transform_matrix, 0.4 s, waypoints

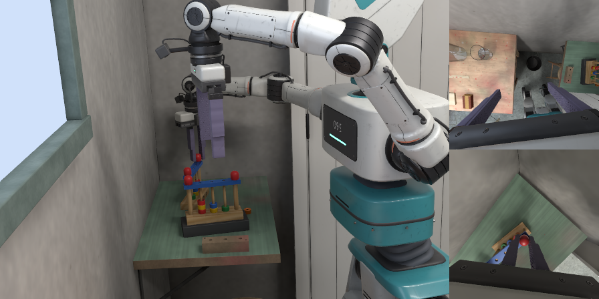R 388 -686 138, 0 -1 -100, -95 -32 0, 24. L 473 121 415, 0 0 -100, 0 -100 0, 128. Base. Camera 674 1291 750, -18 -94 -28, -98 21 -6
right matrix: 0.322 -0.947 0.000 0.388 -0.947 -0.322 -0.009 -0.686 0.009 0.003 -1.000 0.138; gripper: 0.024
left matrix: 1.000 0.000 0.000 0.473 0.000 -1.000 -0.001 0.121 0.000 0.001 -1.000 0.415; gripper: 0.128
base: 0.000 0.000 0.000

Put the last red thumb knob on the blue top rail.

right matrix: -0.542 -0.840 -0.007 0.387 -0.840 0.542 -0.006 -0.686 0.009 0.003 -1.000 0.136; gripper: 0.000
left matrix: 1.000 0.000 0.000 0.474 0.000 -1.000 0.000 0.121 0.000 0.000 -1.000 0.415
